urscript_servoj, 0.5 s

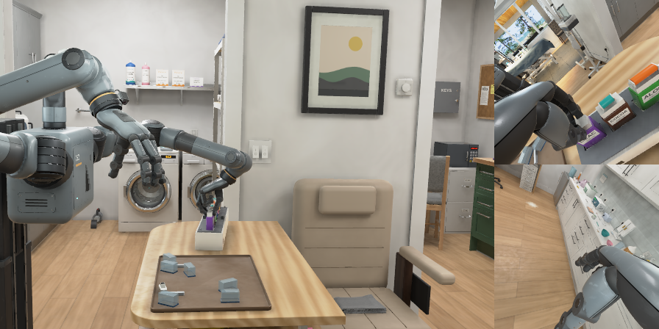R joints 93 145 -69 121 -81 81 -147, 349 -453 1261, 0 1 -100, 83 -56 0, 96, tips 17 -13 122, 29 106 123, 6 107 125, -18 107 121. L joints 74 75 -80 89 113 -113 -155, 486 399 998, -3 0 -100, 100 -7 -3, 12, tips 16 -31 124, 25 -60 124, 6 -60 124, -14 -43 57. Torso joints 697. Base. Camera 520 -1507 1424, 5 99 -13, 100 -5 3
servoj([1.6318, 2.5322, -1.2062, 2.1099, -1.4125, 1.4110, -2.5657]) # right
rq_move(0) # right
set_thumb([0.017, -0.013, 0.122]) # right
set_index([0.029, 0.106, 0.123]) # right
set_middle([0.006, 0.107, 0.125]) # right
set_ring([-0.018, 0.107, 0.121]) # right
servoj([1.2837, 1.3129, -1.3991, 1.5497, 1.9692, -1.9641, -2.7000]) # left
rq_move(223) # left
set_thumb([0.016, -0.031, 0.124]) # left
set_index([0.025, -0.060, 0.124]) # left
set_middle([0.006, -0.060, 0.124]) # left
set_ring([-0.014, -0.043, 0.057]) # left
set_torso([0.697])
set_base([0.000, 0.000, 0.0000])

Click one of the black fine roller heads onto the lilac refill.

servoj([1.6324, 2.5353, -1.2080, 2.1110, -1.4121, 1.4096, -2.5676]) # right
servoj([1.3096, 1.3340, -1.3761, 1.5730, 1.9948, -2.0034, -2.6752]) # left
rq_move(206) # left
set_thumb([0.016, -0.028, 0.124]) # left
set_index([0.025, -0.063, 0.124]) # left
set_middle([0.006, -0.063, 0.124]) # left
set_ring([-0.013, -0.043, 0.056]) # left
set_base([0.000, 0.000, 0.0001])
